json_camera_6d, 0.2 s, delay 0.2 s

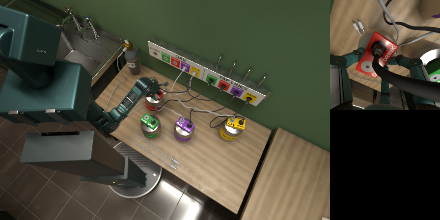R -79 -89 1223, 2 41 91, -39 84 -37, 43, tips 0 -59 153, 14 8 145, -12 7 145. Base. Camera 1293, -2 -41 -91
{"arm": {"position": [-0.079, -0.089, 1.223], "rotation": [0.919, 0.350, -0.179, -0.393, 0.841, -0.372], "gripper": 0.043, "thumb": [0.000, -0.059, 0.153], "index": [0.014, 0.008, 0.145], "middle": [-0.012, 0.007, 0.145]}, "base": [0.000, 0.000, 0.000]}

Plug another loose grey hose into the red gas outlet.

{"arm": {"position": [-0.078, -0.091, 1.216], "rotation": [0.920, 0.350, -0.179, -0.393, 0.841, -0.372], "gripper": 0.028, "thumb": [0.000, -0.002, 0.133], "index": [-0.002, -0.002, 0.134], "middle": [0.012, -0.008, 0.125]}, "base": [0.000, 0.000, 0.000]}
